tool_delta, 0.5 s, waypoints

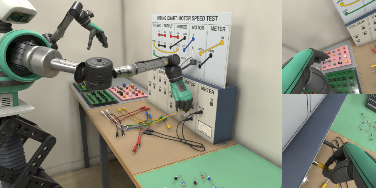R 189 392 991, 6 92 40, 39 34 -85, 0, tips 16 36 125, 16 57 126, 7 45 63, -10 43 56, -22 42 51. L -241 157 1338, 0 100 0, -70 0 -71, 96, tips 15 12 123, 21 -106 124, 4 -106 125, -13 -107 122, -28 -104 102. Base. Camera 510, 0 31 95, 100 1 0

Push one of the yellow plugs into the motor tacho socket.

R502500505500509500499t502510497i502489496m500500501r500500499l501499500 L500500500500500500500 B500500500
